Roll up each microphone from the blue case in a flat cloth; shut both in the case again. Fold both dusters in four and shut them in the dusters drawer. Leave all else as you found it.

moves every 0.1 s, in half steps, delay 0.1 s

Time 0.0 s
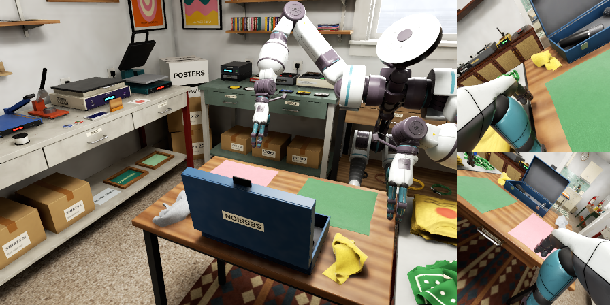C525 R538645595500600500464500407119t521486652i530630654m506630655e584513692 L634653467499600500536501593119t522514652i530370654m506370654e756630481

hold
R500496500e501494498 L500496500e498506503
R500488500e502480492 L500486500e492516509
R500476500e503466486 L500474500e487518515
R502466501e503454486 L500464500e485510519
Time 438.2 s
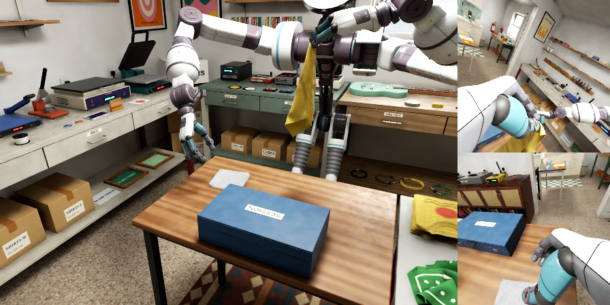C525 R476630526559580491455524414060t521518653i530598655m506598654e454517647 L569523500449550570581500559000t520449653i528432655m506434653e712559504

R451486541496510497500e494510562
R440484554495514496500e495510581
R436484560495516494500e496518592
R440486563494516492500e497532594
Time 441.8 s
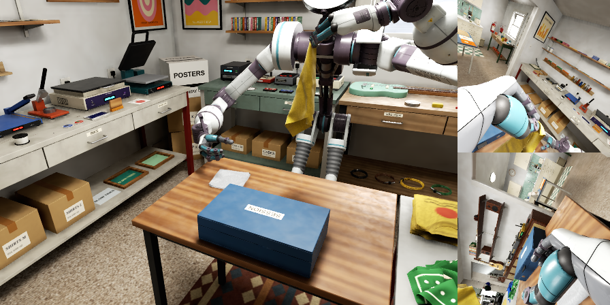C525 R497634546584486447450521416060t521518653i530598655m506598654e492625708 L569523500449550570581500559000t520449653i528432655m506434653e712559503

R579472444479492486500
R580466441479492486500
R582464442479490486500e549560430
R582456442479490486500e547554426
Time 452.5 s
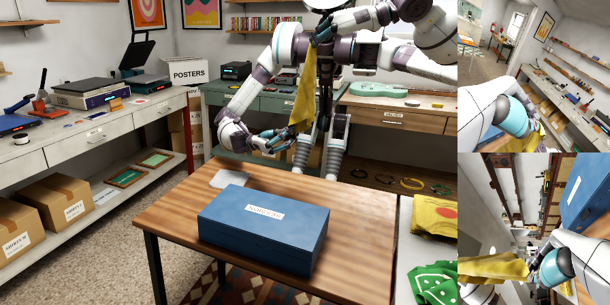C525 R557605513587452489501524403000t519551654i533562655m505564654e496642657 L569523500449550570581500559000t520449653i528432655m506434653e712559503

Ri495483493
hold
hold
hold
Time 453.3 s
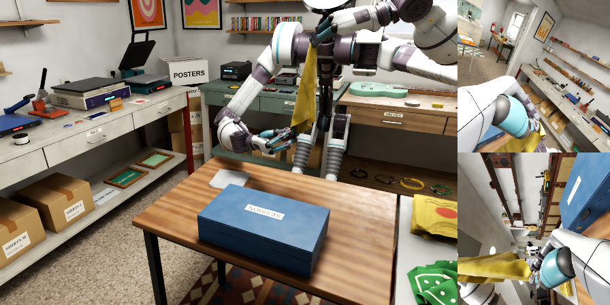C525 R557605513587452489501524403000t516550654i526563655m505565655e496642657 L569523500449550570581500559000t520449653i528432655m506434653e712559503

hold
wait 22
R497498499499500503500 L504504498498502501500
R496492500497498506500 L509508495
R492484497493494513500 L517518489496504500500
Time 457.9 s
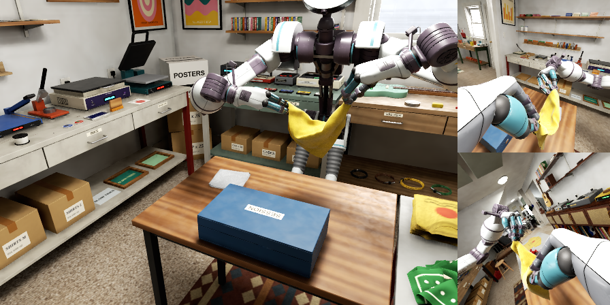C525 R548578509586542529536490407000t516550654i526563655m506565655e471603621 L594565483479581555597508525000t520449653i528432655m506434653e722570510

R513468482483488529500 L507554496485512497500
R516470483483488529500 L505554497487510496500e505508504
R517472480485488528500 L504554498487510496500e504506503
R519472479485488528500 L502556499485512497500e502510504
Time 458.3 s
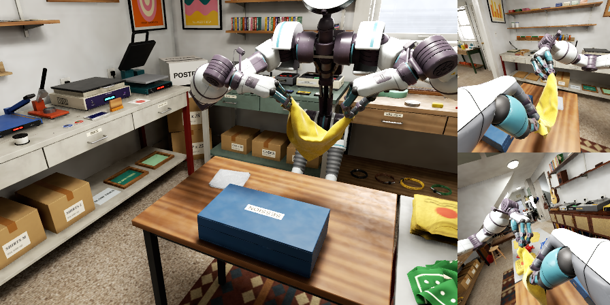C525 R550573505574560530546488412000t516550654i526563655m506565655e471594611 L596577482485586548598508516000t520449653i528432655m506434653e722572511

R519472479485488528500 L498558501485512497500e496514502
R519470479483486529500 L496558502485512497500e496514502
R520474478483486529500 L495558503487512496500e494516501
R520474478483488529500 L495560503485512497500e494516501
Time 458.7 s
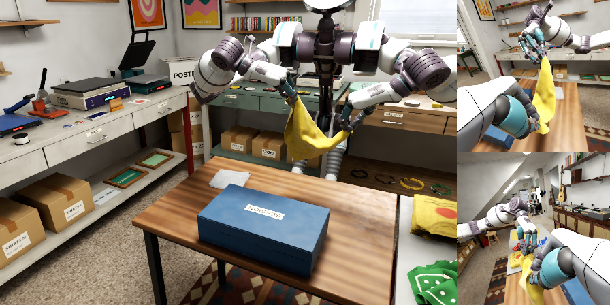C525 R553569501558576529556489418000t516550654i526563655m506565655e473584601 L596588481491591540599506508000t520449653i528432655m506434653e722574511

R521474480485488528500 L493558504485512497500e495516503
R519474481485488528500 L494560505485512497500e496516502
R519472481485488528500 L494558505485512497500e496514502
R519474481483488529500 L496562505485512497500
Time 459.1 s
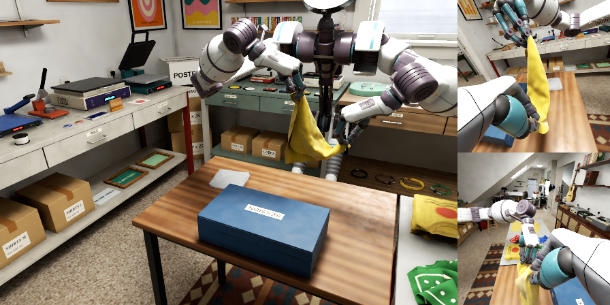C525 R556564497540588525565492424000t516550654i526563655m506565655e475574592 L595600482496595531600504499000t520449653i528432655m506434653e720578511

R521474480483488529500 L496558505485512497500
R519478484486490525500 L495554503487510497500
R515480485489490522500 L495546503489510497500
R511486490490494516500 L496534502492508497500
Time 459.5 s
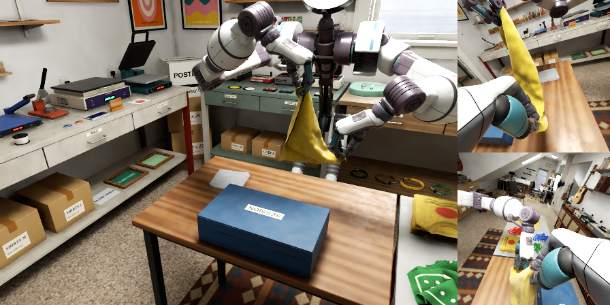C525 R559560493521596517571497430000t516550654i526563655m506565655e479565584 L594612482501598522600501491000t520449653i528432655m506434653e719581512

R507490492492496511500 L496522502495504498500
hold
L500502500498500501500
hold
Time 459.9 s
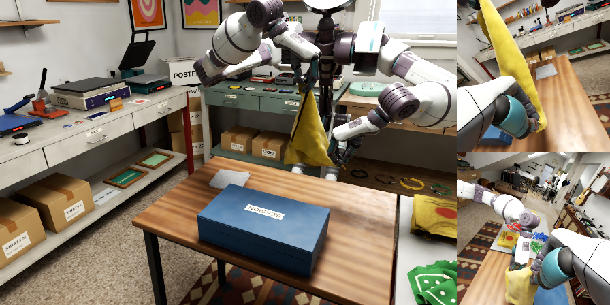C525 R560558491512598513574500433000t516550654i526563655m506565655e480561582 L594618482503598518599500487000t520449653i528432655m506434653e719583512

L500500500
hold
hold
hold
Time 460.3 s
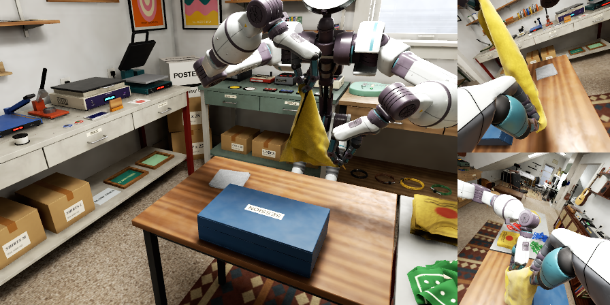C525 R560558491512598513574500433000t516550654i526563655m506565655e480561582 L594617482502598517599500487000t520449653i528432655m506434653e719583512

hold
hold
Lt504478491i501518492m500503498
Lt503494497i502504497m500493501
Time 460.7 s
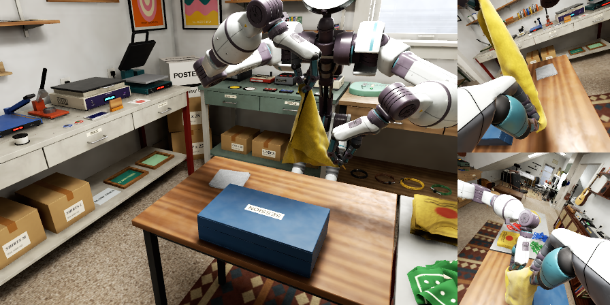C525 R560558491512598513574500433000t516550654i526563655m506565655e480561582 L594617482502598517599500487000t520449653i528432655m506434653e719583512

Lt502517501i502481501m499480502
Lt501529501i501479500m500481501
Lt500529501i500477500m500482501
Lt500515500i500488499m500490500
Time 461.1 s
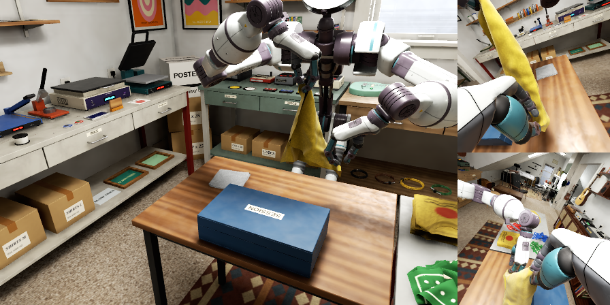C525 R560558491512598513574500433000t516550654i526563655m506565655e480561582 L594617482502598517599500487025t521463653i530418656m506417654e719583512

Lt500504500i500495500
Li500499500m500498500
hold
hold
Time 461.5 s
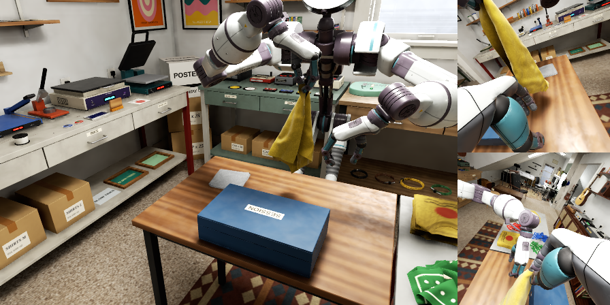C525 R560558491512598513574500433000t516550654i526563655m506565655e480561582 L594617482502598517599500487050t521477653i530406655m506407654e719583512

hold
hold
L503500501
L505500502498502501500
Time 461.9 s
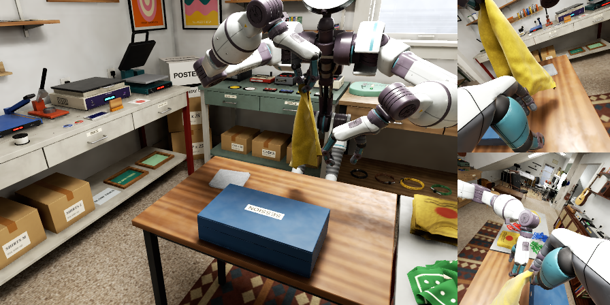C525 R560558491512598513574500433000t516550654i526563655m506565655e480561582 L594617482502598517599500487050t521477653i530407655m506407654e719583512

L511498503494506501500
L517494507488510502500
L526492511482514505500
L534490514479516507500
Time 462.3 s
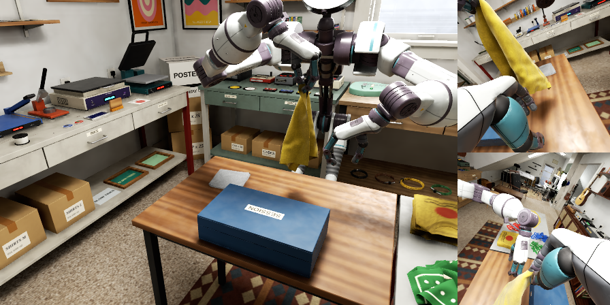C525 R560558491512598513574499433000t516550654i526563655m506565655e480561582 L596617483502599513599500484050t521477653i530407655m506407654e721582513

L537492515477518507500
L539490514477518507500
L536492513479518507500
L532492510480516506500
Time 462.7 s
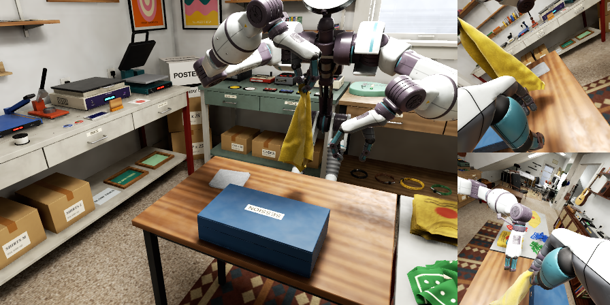C525 R560558491512598513574499433000t516550654i526563655m506565655e480561582 L602615485498600497596501472050t521477653i530407655m506407654e730579518

L525494510484514504500e534478518
L517494507488510502500
L511498503494506501500
L505500502498502501500
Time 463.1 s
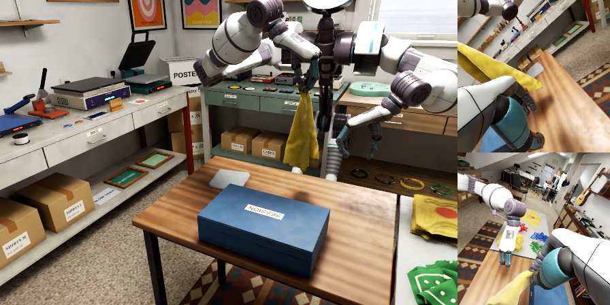C525 R560558491512598513574499433000t516550654i526563655m506565655e480561582 L608614486494599485593500463050t521477653i530407655m506407654e737575522

R500500500
hold
hold
hold
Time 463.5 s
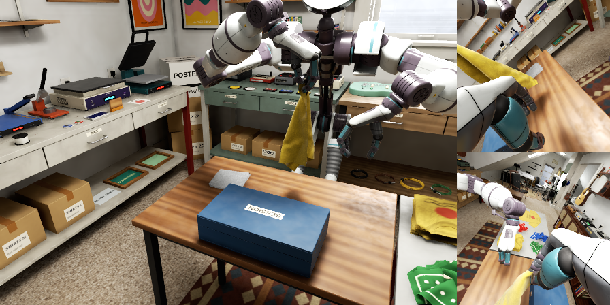C525 R560558491512598513574500433000t516550654i526563655m506565655e480561582 L608614486494599484592500462050t521477653i530407655m506407654e738575522

hold
hold
hold
hold
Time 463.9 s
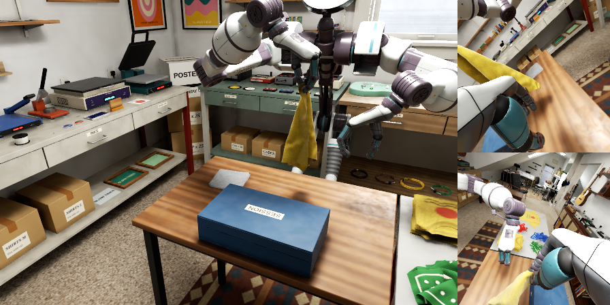C525 R560558491512598513574500433000t516550654i526563655m506565655e480561582 L608614486494599484592500462050t521477653i530407655m506407654e738575522

hold
hold
hold
hold
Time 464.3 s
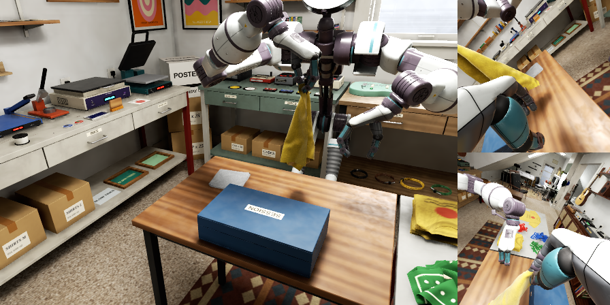C525 R560558491512598513574500433000t516550654i526563655m506565655e480561582 L608614486494599484592500462050t521477653i530407655m506407654e738575522

hold
hold
hold
hold
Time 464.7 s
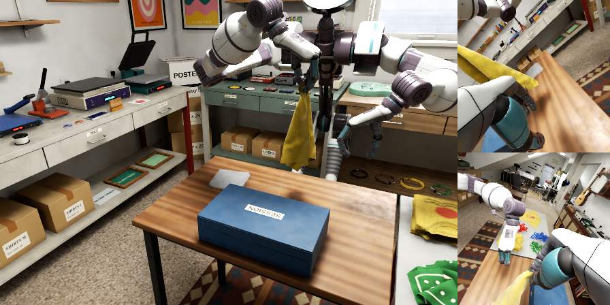C525 R560558491512598513574500433000t516550654i526563655m506565655e480561582 L608614486494599484592500462050t521477653i530407655m506407654e738575522

hold
hold
hold
hold
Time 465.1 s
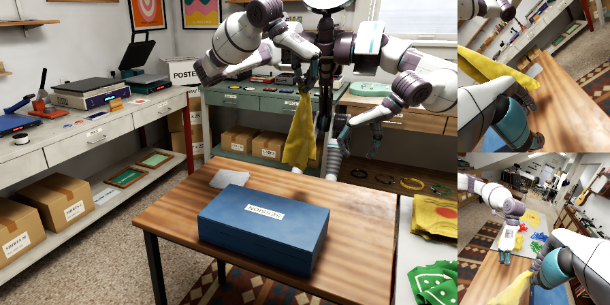C525 R560558491512598513574500433000t516550654i526563655m506565655e480561582 L608614486494599484592500462050t521477653i530407655m506407654e738575522

hold
hold
hold
hold
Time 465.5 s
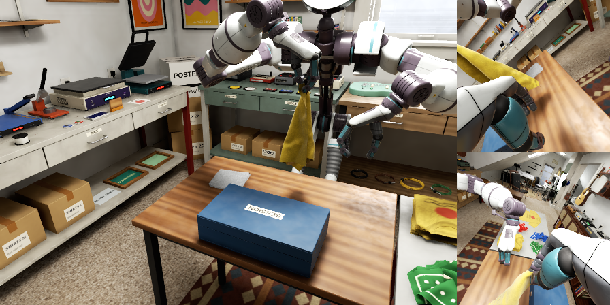C525 R560558491512598513574500433000t516550654i526563655m506565655e480561582 L608614486494599484592500462050t521477653i530407655m506407654e738575522

hold
hold
hold
hold
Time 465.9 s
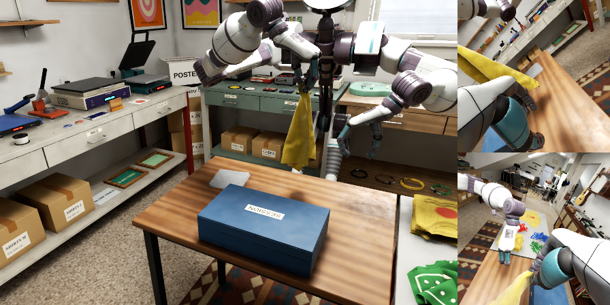C525 R560558491512598513574500433000t516550654i526563655m506565655e480561582 L608614486494599484592500462050t521477653i530407655m506407654e738575522

hold
hold
hold
hold
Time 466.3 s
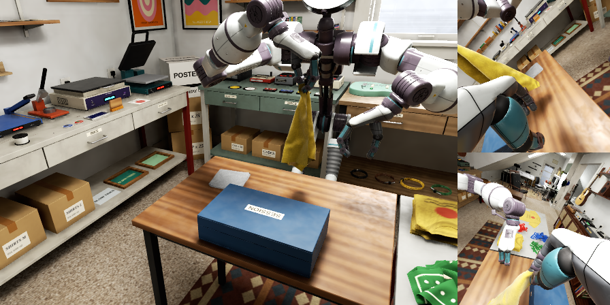C525 R560558491512598513574500433000t516550654i526563655m506565655e480561582 L608614486494599484592500462050t521477653i530407655m506407654e738575522

hold
hold
hold
hold
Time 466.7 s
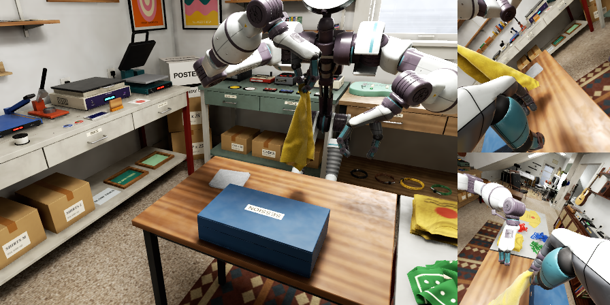C525 R560558491512598513574500433000t516550654i526563655m506565655e480561582 L608614486494599484592500462050t521477653i530407655m506407654e738575522

hold
hold
hold
hold
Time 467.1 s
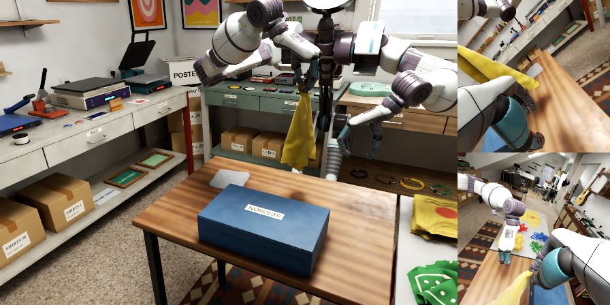C525 R560558491512598513574500433000t516550654i526563655m506565655e480561582 L608614486494599484592500462050t521477653i530407655m506407654e738575522

hold
hold
hold
hold
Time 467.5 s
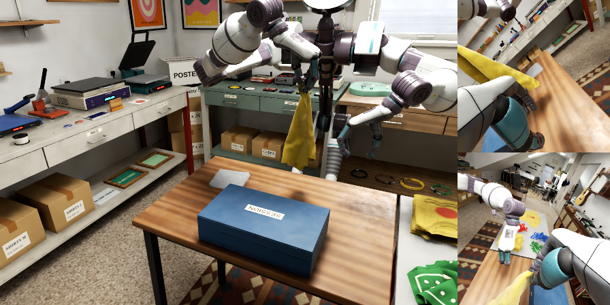C525 R560558491512598513574500433000t516550654i526563655m506565655e480561582 L608614486494599484592500462050t521477653i530407655m506407654e738575522

hold
hold
hold
R500500500501496502500 L500500500498502501500
R500500500501494502500 L500500500498504501500
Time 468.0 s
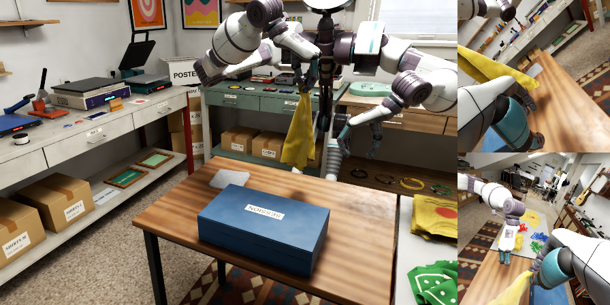C525 R560558491512598513574500433000t516550654i526563655m506565655e480561582 L608614486494599484592500462050t521477653i530407655m506407654e738575522

R503498501502488504500 L502502499497508504500
R504498503501484506500 L502502499496510505500
R504498503502478508500 L503502501492514506500
R504498503502476508500 L504502503492516506500
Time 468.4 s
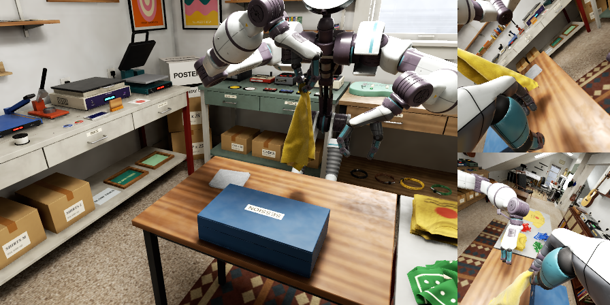C525 R560557491509599514579502438000t516550654i526563655m506565655e482560580 L608614486491598482591501458050t521477653i530407655m506407654e738575523

R504498503503474510500 L503502501492516506500
R504498503503474510500 L504502498492516506500
R504496503503474510500 L504502498492516506500
R504496503503474510500 L504502500492516506500
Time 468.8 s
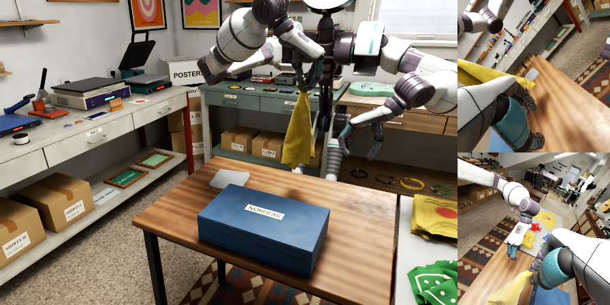C525 R560557492500599516588508453000t516550654i526563655m506565655e486557575 L609614486484596478585502448050t521477653i530407655m506407654e740575524

R503496505501474511500e518478482 L503502501492516506500
R505498504500474509500 L503502501492518506500
R503496505500474509500 L503502501492518506500
R503498505500474509500 L504502500492516506500
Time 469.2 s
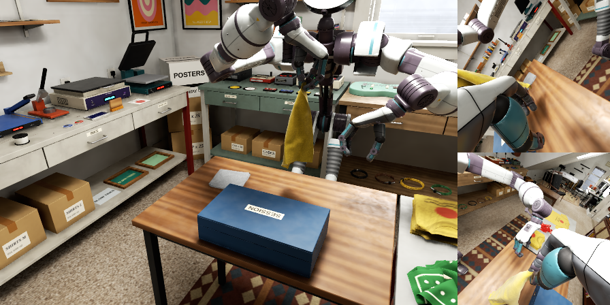C525 R561556493491598516594514469000t515550654i526563655m506565655e489554572 L609614486477594475579502438050t521477653i530407655m506407654e741576525

R505498504500474509500e509468491 L504502500492516506500
R505498504500476509500e503454496 L504502500492516506500
R503496505498476510500 L503502501493518508500
R503496505498474510500e508460494 L503502501493516508500
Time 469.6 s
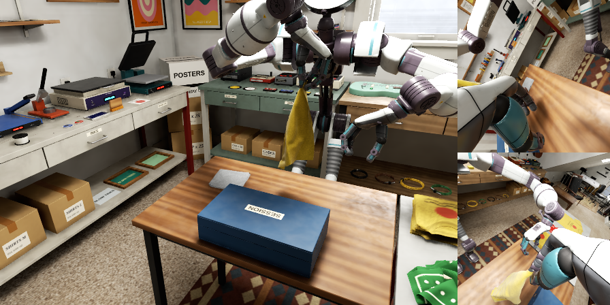C525 R561556494483598514597519486000t515550654i526563655m506565655e491548570 L609615486470591472571502429050t521477653i530407655m506407654e742576526

R503498505497474508500e504456498 L502502499492516506500
R502496504497474508500e501446502 L502502499492516506500
R503498505497474508500e504452500 L502502499492516506500
R503498505497474508500e506462499 L503504501495516507500
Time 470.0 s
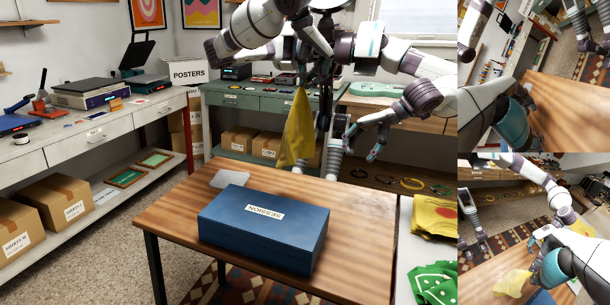C525 R561555494475596508597525503000t515550654i526563655m506565655e492539569 L610615486462588471562501422050t521477653i530407655m506407654e743577527

R504496507497476508500e506462499 L502500499496516509500
R504498507497476508500e504464503 L501502502497516511500
R503496505495474507500e504468503 L498502501495516512500
R501496506495474507500 L498500501495516512500
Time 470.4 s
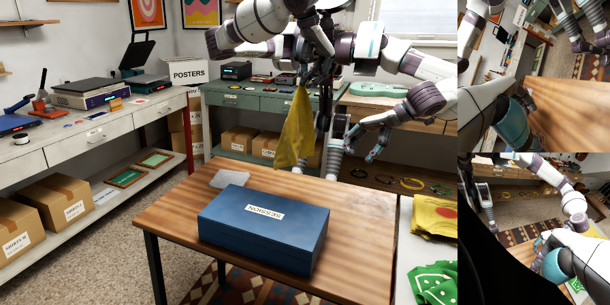C525 R561555496468595501593531520000t515550654i526563655m506565655e493532569 L610615486454584473553502415050t521477653i530407655m506407654e743578528

R501498506495474507500e504474503 L498502501497516511500
R501500506495474507500e503464505 L500502500497514511500
R503496505495474507500 L500502500497514511500
R504496507497476506500e506480499 L500500500495514512500
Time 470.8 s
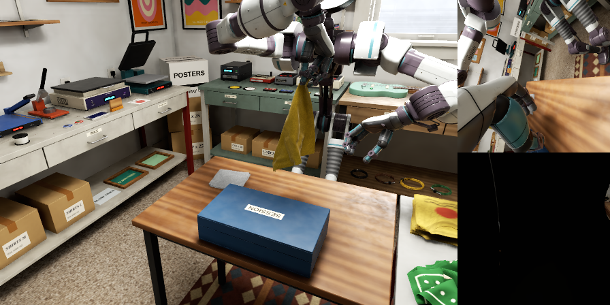C525 R561555496464593491586536535000t515550654i526563655m506565655e494526570 L609615486444580476543503410050t521477653i530407655m506407654e743579529

R502498508497474506500e501474506 L499504503497516513500
R501498506495474507500e501458511 L498502501497516513500
R501498506495474507500 L498502501497516511500
R501496506494476505500 L497500499495514512500
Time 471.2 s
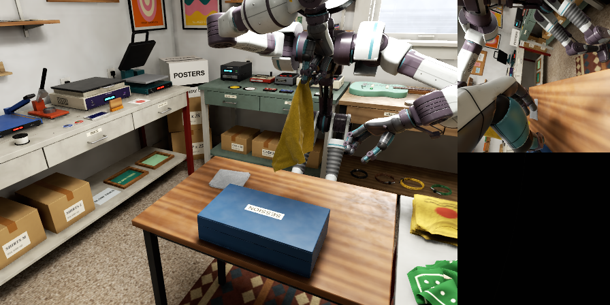C525 R562554497463591482577541548000t515550653i526563655m506566655e494520571 L608616487435574480533504406050t521477653i530407655m506407654e743582529

R499500507493474504500 L500504500497514511500
R499498507491474505500 L497502499497516511500
R499498507493474504500e495490507 L497502499495516512500
R499498507494474505500e494474514 L498502501495516512500e494508497
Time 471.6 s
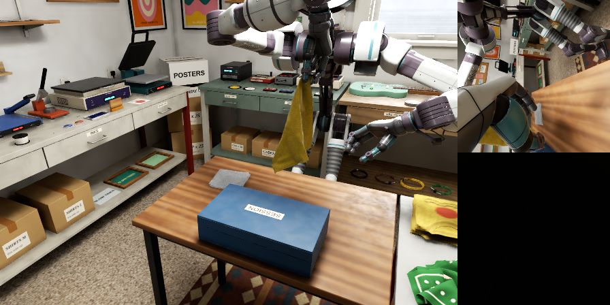C525 R562554498464588471566547559000t515550653i526563655m506566655e493519572 L608615487428568485523503403050t521477653i530407655m506407654e742584529

R499498507494474505500e494462519 L500502500497514511500
R502494508491476505500 L500498500497514511500
R501498506493478504500 L498504501497514511500
R498500505495480503500 L497502499498512510500
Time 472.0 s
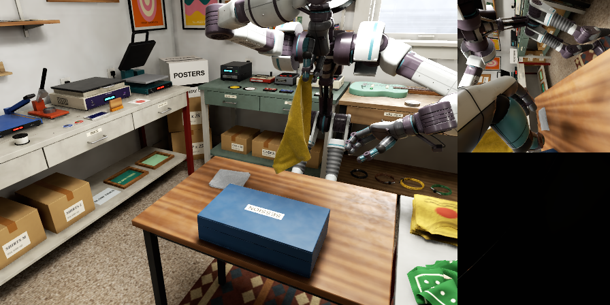C525 R562553499467585460553552567000t515550653i526563655m506566655e492513575 L607615487422562491512501401050t521477653i530407655m506407654e740586529

R498500501496484502500 L496502497499508507500
R498500501498490501500 L499502498499506503500
hold
hold
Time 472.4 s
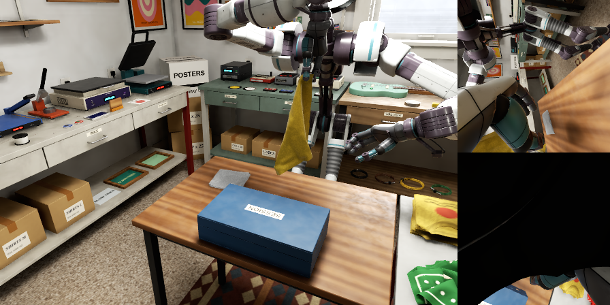C525 R562553499471584454545554571000t515550653i526563655m506566655e491514576 L607616487418557496505501400050t521477653i530407655m506407654e738588528

hold
hold
hold
hold
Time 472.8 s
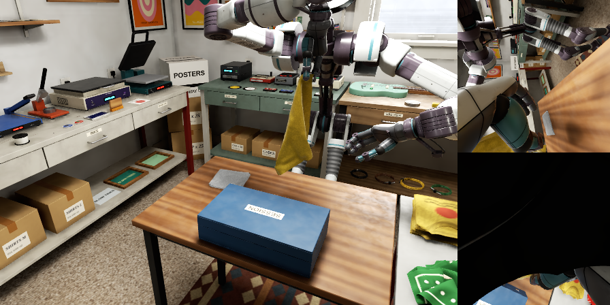C525 R562553499471584454545554571000t515550653i526563655m506566655e491514576 L607616487418557496505500400050t521477653i530407655m506407654e738589528

hold
hold
hold
hold
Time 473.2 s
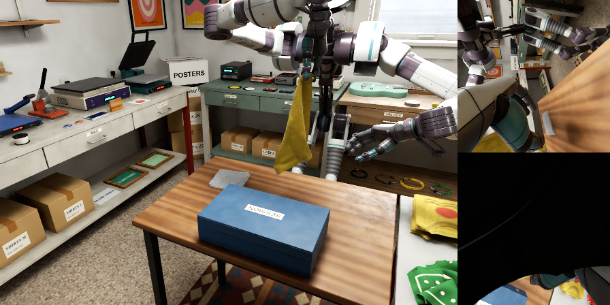C525 R562553499471584454545554571000t515550653i526563655m506566655e491514576 L607616487418557496505500400050t521477653i530407655m506407654e738589528

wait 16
L498500501500496500500t500496500i500504500m500503500
R500500500498502501500 L498500501501492497500i500502500m500501500
R500500500498506501500 L498498501503486494500t501489498i500507499m500503499
R498500501500510500500 L496498502505480488500t500498500i500503500m500502500
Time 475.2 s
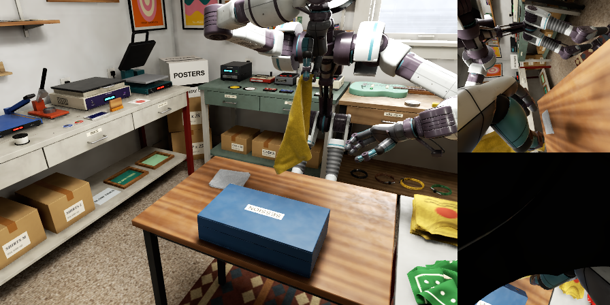C525 R562553499470584454545555571000t515550653i526563655m506566655e491514576 L607616487419558494507501400045t521474653i530409655m506409654e739588528

R497500499500512500500e501492502 L495498503507472487500t500496499i500504499
R495500498500514500500 L494496501506468486500t500489498i500508499m500504500
R495498498500514500500 L496496500506466486500t500502500i500499500m500499500
R496502500500516500500 L494496501508466485500m500500501
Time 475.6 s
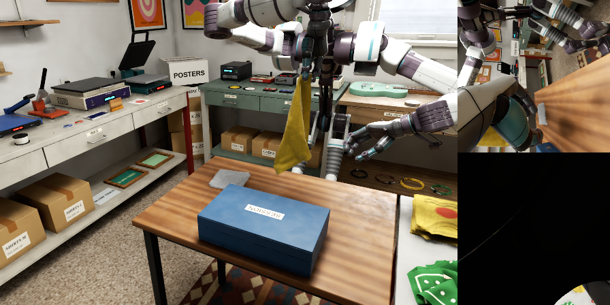C525 R561553499467583456550555567000t515550653i526563655m506566655e491513576 L606616487426565483525503403033t522467652i530416654m506411654e742585530

R497500499500516500500 L493498499508466485500i500495501
R496500497500514500500 L493498499508466485500m500501500e512474501
R495500498500514500500 L493496499508466485500
R496500500500514500500 L493496499508466485500
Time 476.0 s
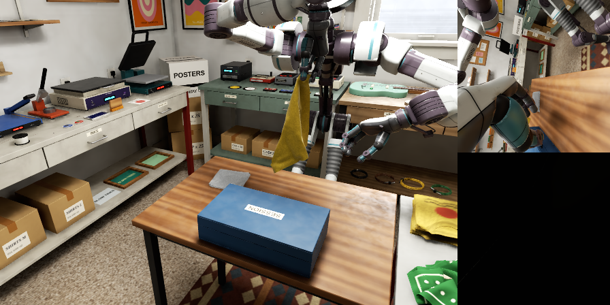C525 R560553499462584460557555561000t515550654i526563655m506566655e491513576 L605616486439574471547505412040t522472653i530412655m506411655e745580531

R496498500500514500500 L492496497509468486500
R496498497499514498500 L490498498509468486500
R496500497499516498500e497494504 L492498497511468486500
R495500498500516500500 L492498497513470486500
